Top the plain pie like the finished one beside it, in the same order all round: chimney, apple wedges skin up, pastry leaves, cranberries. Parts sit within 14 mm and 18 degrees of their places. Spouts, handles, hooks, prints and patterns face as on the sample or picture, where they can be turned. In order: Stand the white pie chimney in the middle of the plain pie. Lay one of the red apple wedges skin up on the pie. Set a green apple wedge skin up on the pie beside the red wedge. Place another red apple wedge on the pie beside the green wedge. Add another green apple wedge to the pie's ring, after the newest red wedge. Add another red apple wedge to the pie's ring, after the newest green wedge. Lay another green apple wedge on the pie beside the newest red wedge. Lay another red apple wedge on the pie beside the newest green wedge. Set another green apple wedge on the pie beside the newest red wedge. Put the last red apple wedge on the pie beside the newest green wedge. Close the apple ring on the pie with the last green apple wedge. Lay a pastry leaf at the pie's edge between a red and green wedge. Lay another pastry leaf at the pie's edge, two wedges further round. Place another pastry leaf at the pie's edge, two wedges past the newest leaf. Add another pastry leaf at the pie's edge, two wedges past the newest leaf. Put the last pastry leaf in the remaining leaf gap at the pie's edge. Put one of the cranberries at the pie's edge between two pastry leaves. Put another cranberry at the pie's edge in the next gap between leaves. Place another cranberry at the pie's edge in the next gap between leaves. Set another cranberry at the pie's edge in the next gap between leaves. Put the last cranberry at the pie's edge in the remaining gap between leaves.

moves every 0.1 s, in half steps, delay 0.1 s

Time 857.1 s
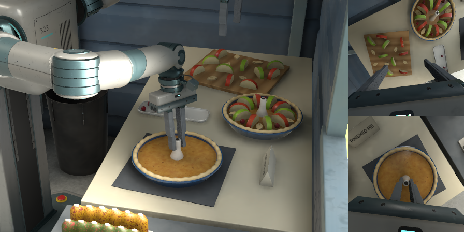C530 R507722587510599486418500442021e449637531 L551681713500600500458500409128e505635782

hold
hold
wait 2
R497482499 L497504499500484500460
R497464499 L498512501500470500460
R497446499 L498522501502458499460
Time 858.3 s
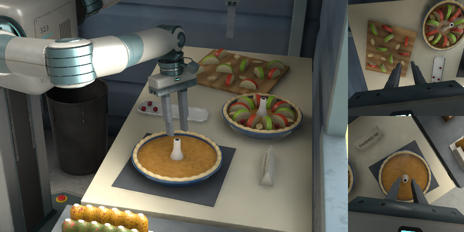C530 R506707586510599486418500442036e446629531 L552688714500600500492500400035e505638783

R455410415500500500540e419460451 L501556504500456500500
R447428396500500500526e408474441 L502556503499456498500
R443452382e402494436 L502556503499454498500
R441470379e396506435 L503556505499454498500
R438484375e397518439 L502556506500454500500
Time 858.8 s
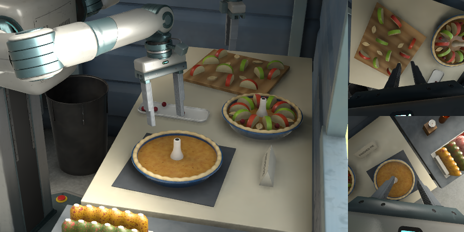C530 R498689569510599486418500442080e428621520 L553701715500600500526500403035e504641785

R438492375e397524444 L503554505500456500500
R437496374e396526449 L502552503502456499500
R437498374 L501550502502456499500
R437498374 L501546502500454500500
R437500374 L499542503500454500500
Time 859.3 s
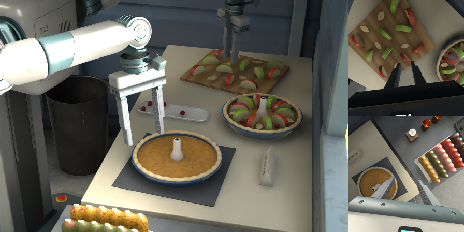C530 R485687541510599486418500442080e405625507 L554713716500600501557501418035e504645785

R438500375 L499536503499454498500
R441500379e413530478 L498532501499456498500
R446498390e425524485 L500526500499456498500
R453498404e438516491 L498524501500456500500
R464500428 L498520501500454500500
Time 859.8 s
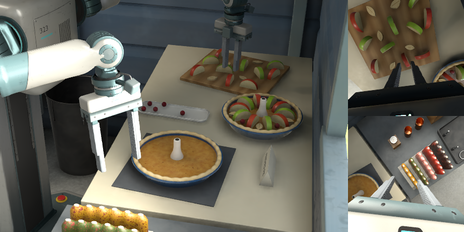C530 R474687517510599487418500442080e384633501 L554721717500600500579500439035e505648786

R473498448 L498514501500458500500
R483498471 L500508500500470500500
hold
hold
L498498501
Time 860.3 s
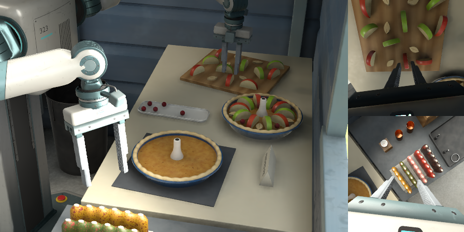C530 R467687503510599486418500442080e377635501 L554725717500600500594501465035e505649785

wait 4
L499498503
hold
hold
hold
L498514504
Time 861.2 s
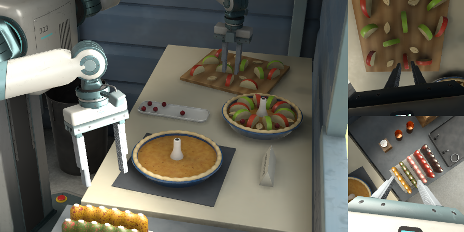C530 R467687503510599486418500442080e377635501 L554725717500600500594501466035e505649785

L499530506500498500500
L499538506
L499532503e506504494
L498522501
L498512501
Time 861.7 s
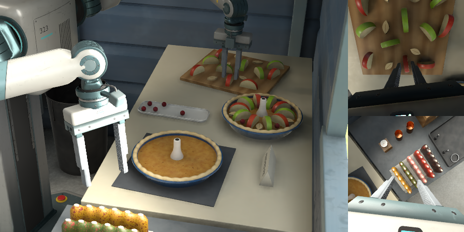C530 R467687504510599486418500442080e377635501 L554731718499600500594501466035e505651785

hold
hold
hold
L498498501500500500479
hold
hold
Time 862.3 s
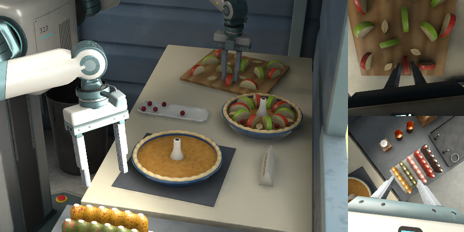C530 R467687503510599486418500442080e377635501 L554732718499600500594501466026e505651785

hold
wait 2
L498476501
L498454497
L491436479
L483432456
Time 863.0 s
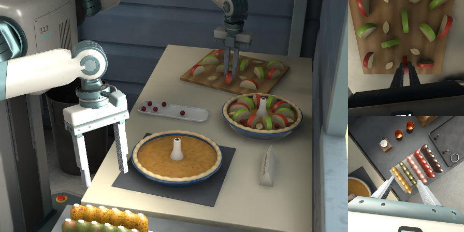C530 R467687504510599486418500442080e377635501 L554728717499600500594501466016e505650786

L469440425
L461450399e544468440
L454458381500502500500e551464425
L453462375e553464417
L450464375e551464411
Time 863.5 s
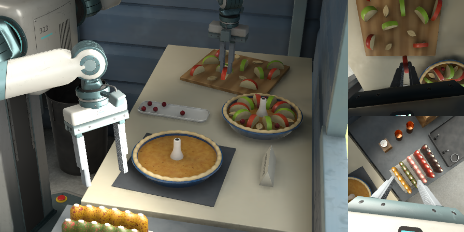C530 R467687503510599486418500442080e377635501 L548716698500600501594500466016e511644777

R498498501 L451466376
L450470375500502500500
L452476374
L451484372
L451490372498502501500e537480379
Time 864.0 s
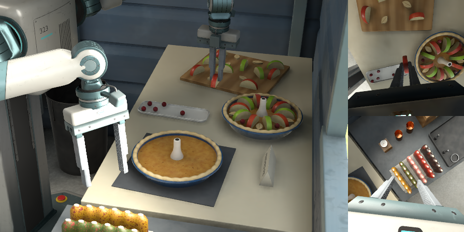C530 R467687503510599486418500442080e377635501 L537710671500600501594500465016e522637756

L451494372e532482378
L451496372497504499500e525484372
L451498372e520488371
L451498372
L451498372498502501500
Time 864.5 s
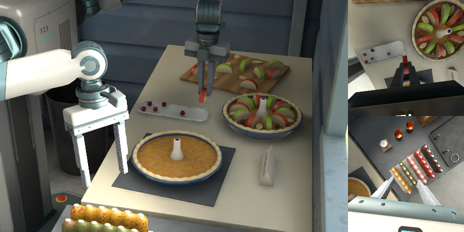C530 R467687503510599486418500442080e377635501 L527709642500600501593500463016e528632729

L451498372
L451496372500504500500
L452496374e485496366
L452498374e477498369
L452498374497502499500e471502370
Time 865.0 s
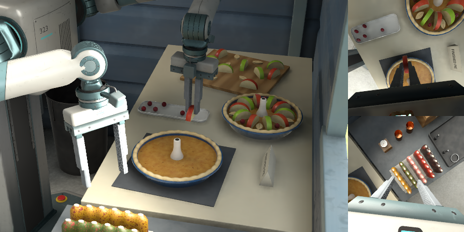C530 R467687503510599486418500442080e377635501 L517709614500600502592501461016e528631700

L451498372e465508372
L452498374497502499500e458508372
L453504375
L453510380
L460526397497502499500
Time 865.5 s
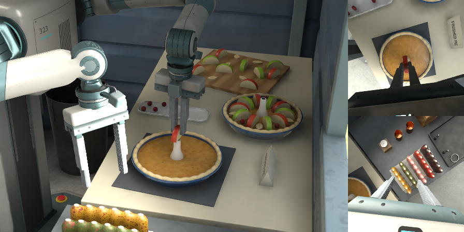C530 R467687503510599486418500442080e377635501 L507709586499600501592501461016e520632671

L468538420
L480542448
L489534469
L493522486
hold
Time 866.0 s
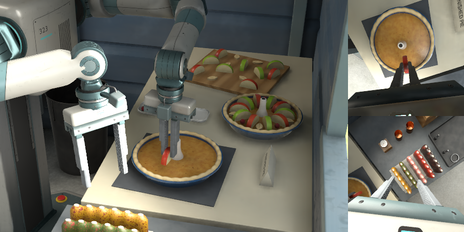C530 R467687503510599486418500442080e378635501 L501717571499600501592501460016e512638655

hold
hold
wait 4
L501496504
hold
hold
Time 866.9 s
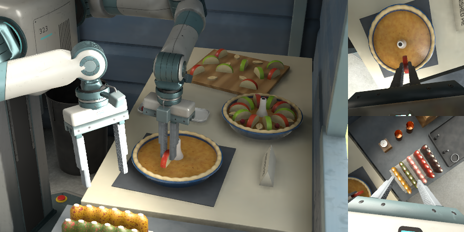C530 R467687503510599486418500442080e377635501 L501718570500600500592500460016e512639654

L499498503
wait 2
L499518503
L501536504
L501544504
L499540503
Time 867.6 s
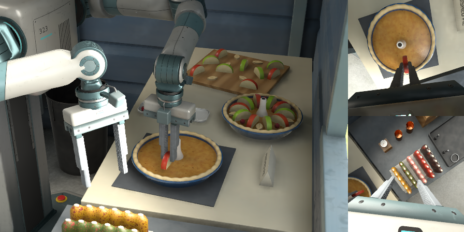C530 R467687503510599486418500442080e377635501 L501721570500600500592501460016e512641654

L499526503
L497516502
L498506504
L498502504500500500507
hold
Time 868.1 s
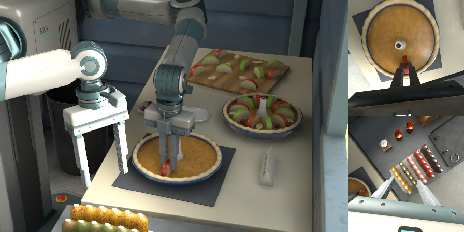C530 R467687503510599486418500442080e377635501 L501727570500600500592500460016e513644654

hold
hold
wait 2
L499484503
L499470503
L499456503
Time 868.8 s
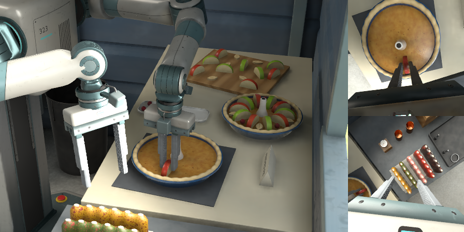C530 R467687503510599486418500442080e377635501 L501727571500600500592501460023e513644654

L501448504
L508438519
L519434540
L534446573500496500500
L551466601500494500512
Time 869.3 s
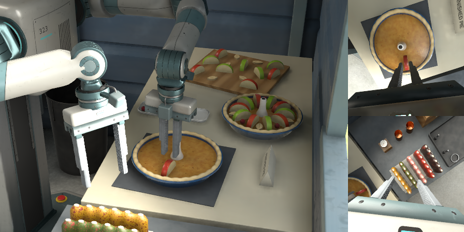C530 R467687503510599486418500442080e377635501 L502717572500600500592500460023e514638657

L558486620500492500500
L562494625500492500500
L560498626500490500500e542490616
L560498626503488501500
L560498626503486501500
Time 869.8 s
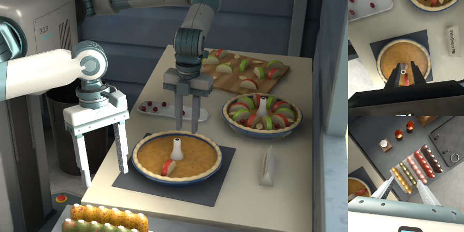C530 R467687503510599486418500442080e377635501 L515711597500600500594500465035e524634681

L560498626501486502500
L563498626500484500500
L563498626500484500500
L562500625502482499500e505502615
L560500626502482499500e499504614
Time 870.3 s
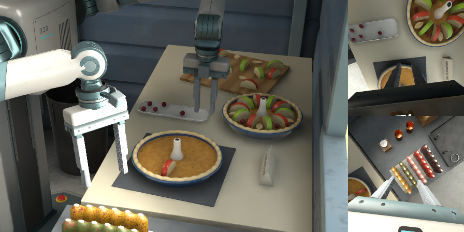C530 R467687503510599486418500442080e377635500 L527711621500600500597500474035e530633709

L562500625503482501500e494504610
L560498626501482502500
L562498625500482500500
L560500626500480500500
L562500625502480499500
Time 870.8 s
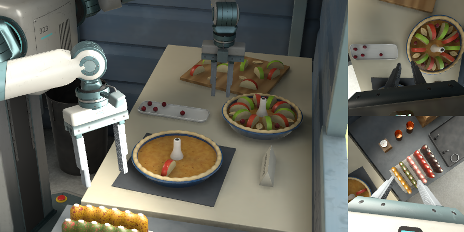C530 R467687503510599486418500442080e377635501 L542711650500600500599500489035e528635734

L562498625502480499500e475510592
L562498625502482499500e471508587
L562498625500482500500e471512579
L562502625500482500500e471518575
L562506625500482500500e471516568
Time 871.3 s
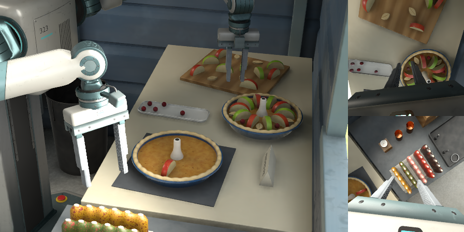C530 R467687503510599486418500442080e377635501 L556711677500600500600500503035e522637756

L561514623502484499500
L559520621502484499500
L559526621502486499500
L559528621502486499500
L558530620502488499500
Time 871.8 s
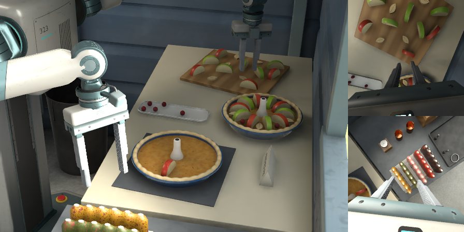C530 R467687503510599486418500442080e377635501 L569715704499600500599501516035e515642770

L556530616502490499500
L549528602502492499500e487516521
L542524588501492497500e495508511
L531520564501494497500
L520518544
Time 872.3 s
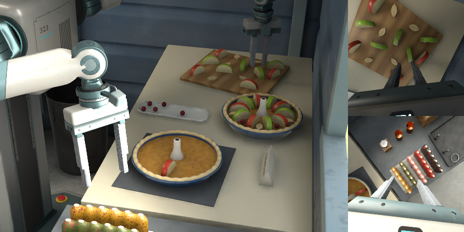C530 R467687504510599486418500442080e377635500 L581722728499600500597501523035e512646776

L510510522
hold
L499500503
hold
hold
hold
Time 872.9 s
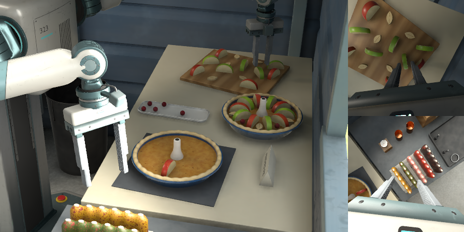C530 R467687503510599486418500442080e377635501 L584724733500600500597500525035e511647777

L497498499
L496498498
hold
hold
L499498498
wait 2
L494514502500498500500
L492530503
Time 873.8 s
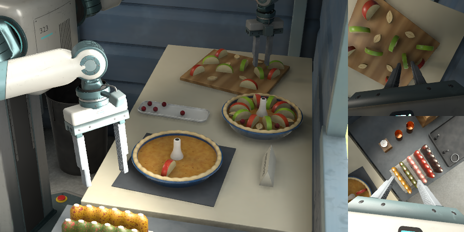C530 R467687503510599486418500442080e377635501 L584724733500600500597500525035e511647777

L493538504
L497534502500498500500
L498522501
L497512499
L497504499
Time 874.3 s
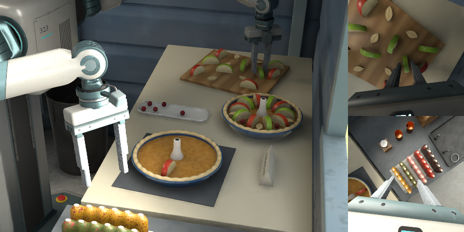C530 R467687503510599486418500442080e377635501 L583732733500600501596500526035e511650777

hold
hold
L498498501500500500480
hold
hold
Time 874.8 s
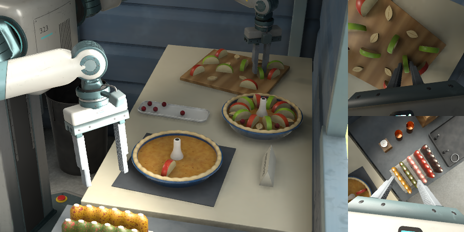C530 R467687503510599486418500442080e377635501 L583732733500600501596500526016e512650777

L498498501500500500497
hold
hold
L497498499500500500496
L497498499500500500508
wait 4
L498476501
L498454497
L491434479
L478430457
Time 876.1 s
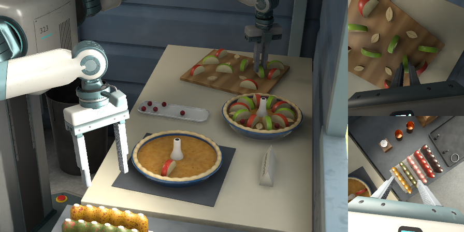C530 R467687503510599486418500442080e377635501 L583729733500600500596500526016e511649777

L464436425
L455444400e518470469
L449454387500498500500e522470461
L446460382e527472453
L443464379498496501500e527476451
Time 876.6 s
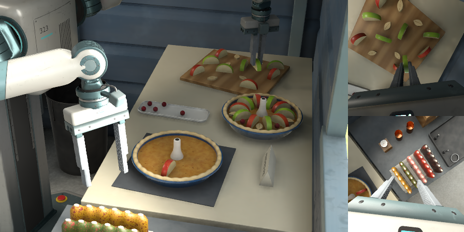C530 R467687503510599486418500442080e377635501 L578717720500600501596500526016e513643774

L443466379e532478440
L445472378498496501500e532476436
L445480378498496501500
L444486376498496501500
L444492376500496500500
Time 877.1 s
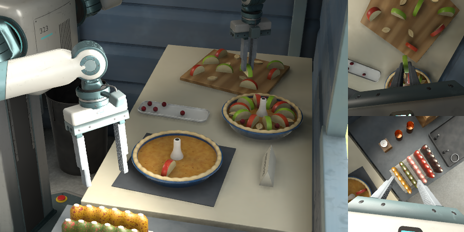C530 R467687503510599486418500442080e377635501 L565710691500600501596500529016e519638762

L444496376500496500500
L444498376500494500500e530484405
L444498376498494501500e527482403
L444498376497494499500
L442498377497494499500
